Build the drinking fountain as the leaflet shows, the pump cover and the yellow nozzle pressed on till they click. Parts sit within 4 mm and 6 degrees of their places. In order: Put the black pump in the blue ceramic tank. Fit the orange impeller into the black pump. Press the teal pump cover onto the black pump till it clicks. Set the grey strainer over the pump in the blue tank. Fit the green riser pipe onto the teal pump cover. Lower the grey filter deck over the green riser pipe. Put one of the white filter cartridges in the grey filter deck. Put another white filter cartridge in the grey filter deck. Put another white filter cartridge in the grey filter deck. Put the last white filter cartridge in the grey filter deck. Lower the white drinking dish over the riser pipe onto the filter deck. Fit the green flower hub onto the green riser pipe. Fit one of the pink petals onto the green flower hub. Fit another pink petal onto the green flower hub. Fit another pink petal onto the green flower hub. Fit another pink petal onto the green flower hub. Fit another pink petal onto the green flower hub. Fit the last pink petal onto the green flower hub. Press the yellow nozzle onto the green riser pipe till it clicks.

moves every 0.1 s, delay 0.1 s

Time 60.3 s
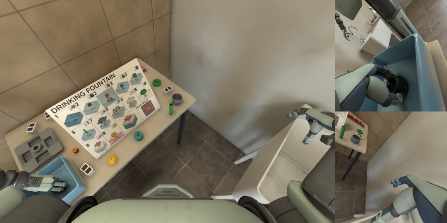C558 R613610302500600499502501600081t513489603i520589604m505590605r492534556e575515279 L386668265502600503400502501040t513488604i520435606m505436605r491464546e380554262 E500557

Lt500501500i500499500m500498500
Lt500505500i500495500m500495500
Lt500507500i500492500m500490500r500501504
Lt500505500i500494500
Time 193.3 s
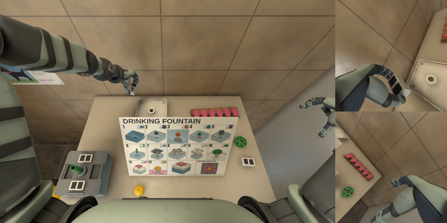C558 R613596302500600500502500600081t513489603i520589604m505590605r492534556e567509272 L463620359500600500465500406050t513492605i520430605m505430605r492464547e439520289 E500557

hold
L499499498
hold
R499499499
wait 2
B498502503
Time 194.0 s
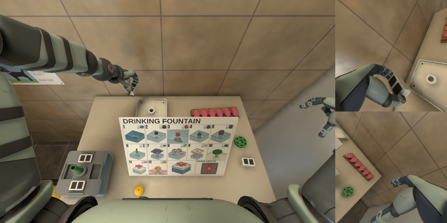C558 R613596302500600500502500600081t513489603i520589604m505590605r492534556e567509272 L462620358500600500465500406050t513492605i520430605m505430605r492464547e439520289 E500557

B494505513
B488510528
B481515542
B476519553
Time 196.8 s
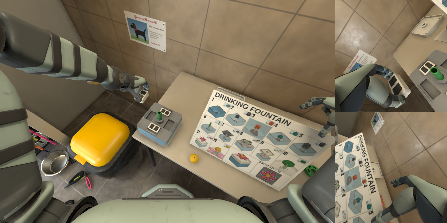C558 R613596302500600500502500600081t513489603i520589604m505590605r492534556e567509272 L476622347500600500454500411050t513492605i520430605m505430605r492464547e444517287 E500557

L515543487500504499500
L505544494500502499500
L500536497
L498525498
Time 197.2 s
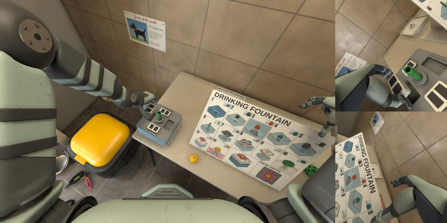C558 R613596302500600500502500600081t513489603i520589604m505590605r492534556e567509272 L481641342500600500448500414050t513492605i520430605m505430605r492464547e448527296 E500557

L499512498
hold
hold
hold
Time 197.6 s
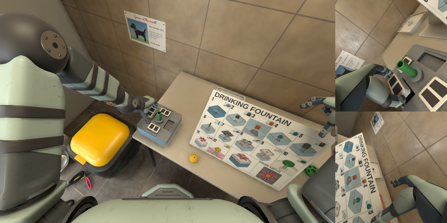C558 R613596302500600500502500600081t513489603i520589604m505590605r492534556e567509272 L481645342500600500449500414050t513492605i520430605m505430605r492464547e449533300 E500557

hold
hold
L499499500
L499499500
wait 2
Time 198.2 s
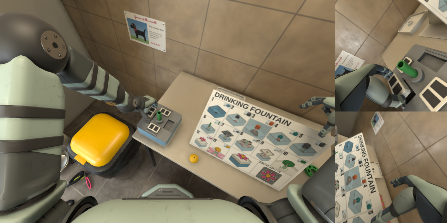C558 R613596302500600500502500600081t513489603i520589604m505590605r492534556e567509272 L481645342500600500449500414050t513492605i520430605m505430605r492464547e449533300 E500557

L498505499500501502500
L498510498501501503500
L499510498501500503500
L499506499
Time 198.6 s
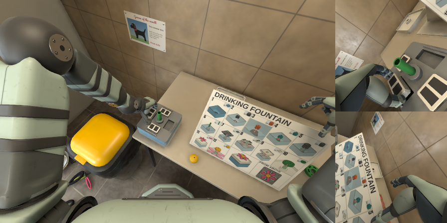C558 R613596302500600500502500600081t513489603i520589604m505590605r492534556e567509272 L481648342497600501448499415050t513492605i520430605m505430605r492464547e450534300 E500557

L499505499500500500500
L498506498
L498507499
L499507499
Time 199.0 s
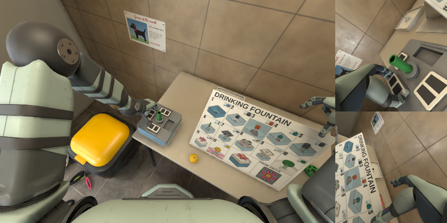C558 R613596302500600500502500600081t513489603i520589604m505590605r492534556e567509272 L481651342497600501448499415050t513492605i520430605m505430605r492464547e451537302 E500557

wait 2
L499500499
hold
Rt500502501i500496501m500498500 Lt500486499i499507500m501507499
Rt500505501i500493501m500495500 Lt500495500i500502500m500502500
Lt500501500i500499500m500499500
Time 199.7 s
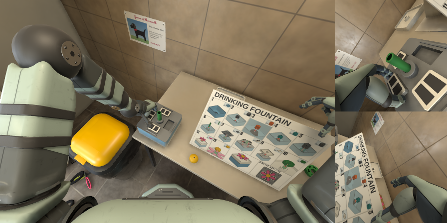C558 R613596302500600500502500600081t513490603i520588605m505589605r492534556e567509272 L481653342497600501448499415050t513492605i520430605m505430605r492464547e451538303 E500557

Rt500504501m500495500
Rt500506501i500498500m500498500 Lt500501500i500499500m500499500
Rt500519502i500492501m500492500r500500498 Li500499500m500499500
Rt500502500i501500500m500498500r500500499 Lt500503500i500497500m500497500
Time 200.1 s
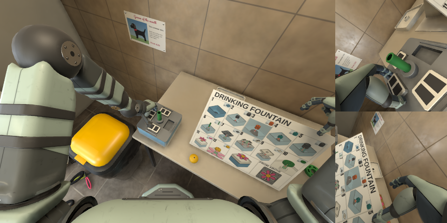C558 R613596302500600500502500600075t513495605i520582605m505584605r492534556e567509272 L481653342497600501448499415053t513494605i520428605m505428605r492464547e451538303 E500557

Rt500509501i500496501m500494500 Lt500505500i500493500m500494500r500501502
Rt500492498i500504499m500502500r500500501 Lt500504500i500493500m500493500r500501504
Rt500494499 Li500494500r500502505
L500498499i500499500m500496500r500501505
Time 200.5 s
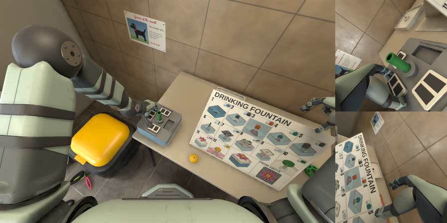C558 R613596302500600500502500600062t513504606i520578606m505579605r492534555e567509272 L481653342497600501448499415063t513498605i520423605m505423605r492465549e451538303 E500557

L499490499500500499500i500501500r500501504
R500499499 L498480500500500498500i500502500m500501500r500500503
L492472504500496498500m500502500
L485467509500492498500m500503500
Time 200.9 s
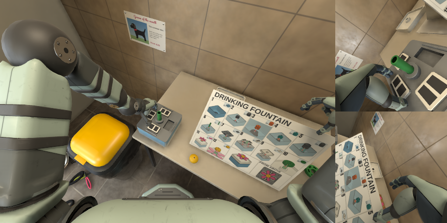C558 R613596302500600500502500600072t513497605i520581605m505581605r492534555e567509272 L480648342498600500448499415065t513499605i520422605m506420605r492467554e450535301 E500557

L478466514500488498500r500500501
L474467518500486499500
L474471518500486500500
L477474516500487500500
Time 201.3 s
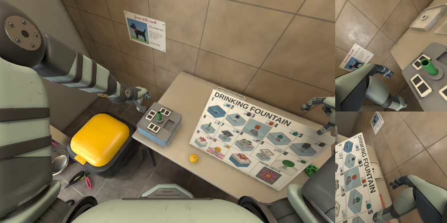C558 R613596302500600500502500600072t513497605i520581605m505581605r492534555e567509272 L472634348500600500463500407064t513499605i520422605m505423605r492466555e445525294 E500557

L482480512500490500500
L487486508500493500500
L493492504
L497497501500499500500
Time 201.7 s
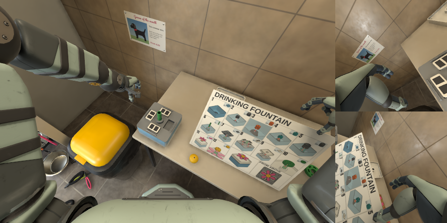C558 R613596302500600500502500600072t513497605i520581605m505581605r492534555e567509272 L465625354500600500478500402064t513499605i520422605m505423605r492466556e443521290 E500557

hold
hold
L500500498
hold
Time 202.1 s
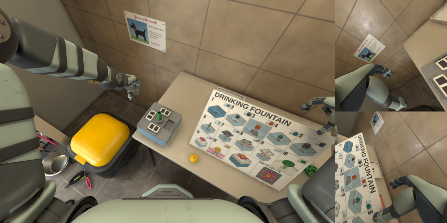C558 R613596302500600500502500600072t513497605i520581605m505581605r492534555e567509272 L464625355500600500479500402064t513499605i520422605m505423605r492466556e443520290 E500557

B500500495
B500500482
R500499499 B500500464
B500500450
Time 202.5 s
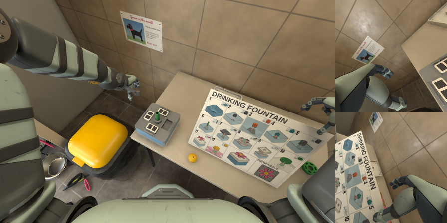C558 R614596302500600500502500600072t513497605i520581605m505581605r492534555e567509273 L464625355500600500479500402064t513499605i520422605m505423605r492466556e443520289 E500557

B500500441
B500500441
B500500448
B500500462
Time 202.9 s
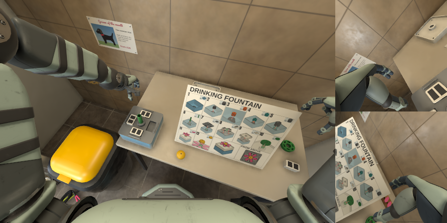C558 R613596302500600500502500600072t513497605i520581605m505581605r492534555e566509273 L464625355500600500479500402064t513499605i520422605m505423605r492466556e441520289 E500557

B500500480
hold
hold
hold
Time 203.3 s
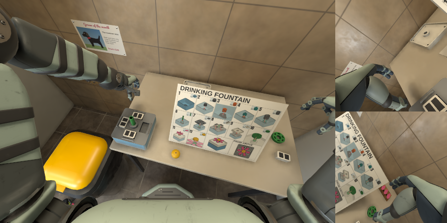C558 R613596302500600500502500600072t513497605i520581605m505581605r492534555e567509272 L464625355500600500479500402064t513499605i520422605m505423605r492466556e443520290 E500557

hold
hold
R502506498500496500500
R504514497500492500500
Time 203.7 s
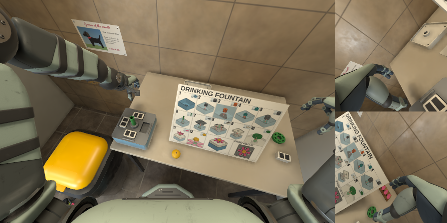C558 R614596302500600500501500600072t513497605i520581605m505581605r492534555e567509272 L464625355500600500479500402064t513499605i520422605m505423605r492466556e443520290 E500557

R508522496500488500500
R510527495500484500500
R511530495501482500500
R511531494501482500500
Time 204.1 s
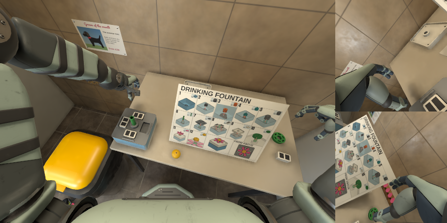C558 R618607301500600500481500598072t513497605i520581605m505581605r492534555e580514273 L464625355500600500479500402064t513499605i520422605m505423605r492466556e443520290 E500557

R511531494500482500500e537522496
R511531494500482499500e535523494
R510530495501482499500
R511531495500482500500
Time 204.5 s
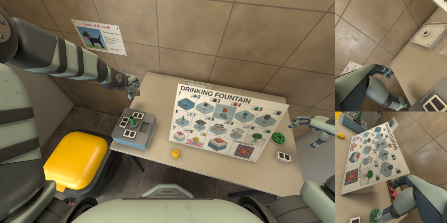C558 R623621298500600500454500589072t513497605i520581605m505581605r492534555e596524272 L464625355500600500479500402064t513499605i520422605m505423605r492466556e443520290 E500557

R512531495500482500500
R511531494501482499500
R511531494501483499500
R511530494500483500500
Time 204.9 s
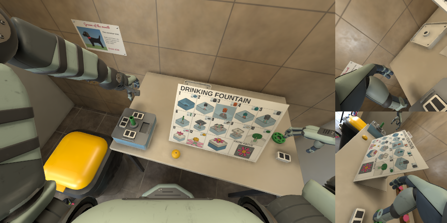C558 R628636296500600500431500572072t513497605i520581605m505581605r492534555e608538271 L464625355500600500479500402064t513499605i520422605m505423605r492466556e443520290 E500557

R510530495500482500500
R510531495500482499500
R510529495500483499500
R510526495500485500500
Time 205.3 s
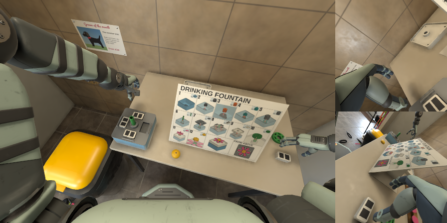C558 R633650294500600500414500551072t513497605i520581605m505581605r492534555e616554269 L464625355500600500479500402064t513499605i520422605m505423605r492466556e443520290 E500557

R507520496500488500500
R505513497501492499500
R502506498501496499500
hold
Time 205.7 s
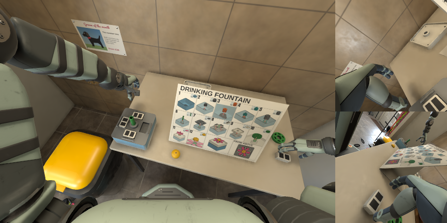C558 R636658293500600500407500536072t513497605i520581605m505581605r492534555e620566266 L464625355500600500479500402064t513499605i520422605m505423605r492466556e443520290 E500557

hold
hold
hold
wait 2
R497498499
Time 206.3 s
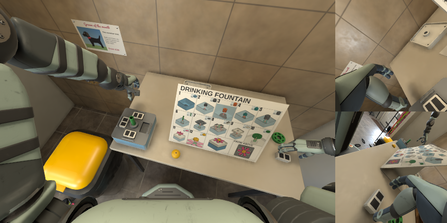C558 R636658293500600500407500536072t513497605i520581605m505581605r492534555e620567265 L464625355500600500479500402064t513499605i520422605m505423605r492466556e443520290 E500557

hold
hold
hold
R500510498
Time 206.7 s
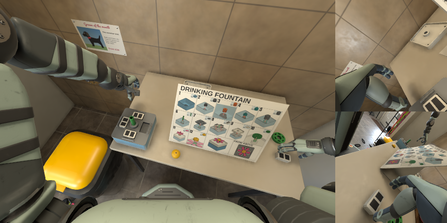C558 R636658293500600500407500536072t513497605i520581605m505581605r492534555e620566266 L464625355500600500479500402064t513499605i520422605m505423605r492466556e443520290 E500557

R500521497500499500500
R501523497
R500519499500500500500
R499510499
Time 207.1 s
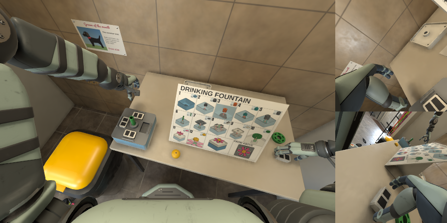C558 R637667292500600500406500535072t513497605i520581605m505581605r492534555e621573264 L464625355500600500479500402064t513499605i520422605m505423605r492466556e443520290 E500557

hold
hold
hold
R499499499t500501500i500497500m500498500
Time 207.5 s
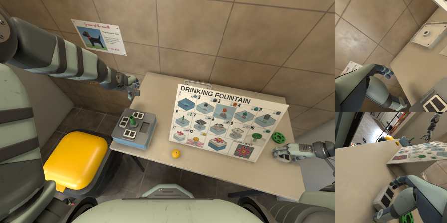C558 R637668292500600500406500535072t513497605i520581605m505581605r492534555e622576263 L464625355500600500479500402064t513499605i520422605m505423605r492466556e443520290 E500557

Rt500504500i500493500m500495500
Rt500508500i500490500m500492500
Rt500510500i500494500m500490500
Rt500509500i500494500m500495500
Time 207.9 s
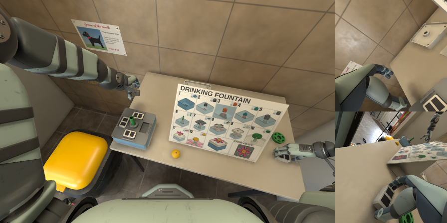C558 R637669292500600500406500535060t513503605i520574605m505576605r492534555e622576263 L464625355500600500479500402064t513499605i520422605m505423605r492466556e443520290 E500557

Rt500503500m500495500
Ri500498500m500499500
Rt500507499i500496500m500495499r500500499
Rt501515499i500493500m500493499r500500497
Rt501517499i499492500m500492499
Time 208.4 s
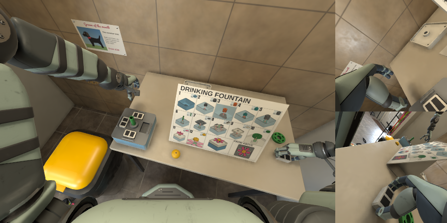C558 R637669292500600500406500535052t513506605i520571605m505571605r492534555e622576263 L464625355500600500479500402064t513499605i520422605m505423605r492466556e443520290 E500557

R498497499t501518498i499490499m500490498
R498488499i499490499r500500498
R499476499r500500498
R499465498t501518498r500500498
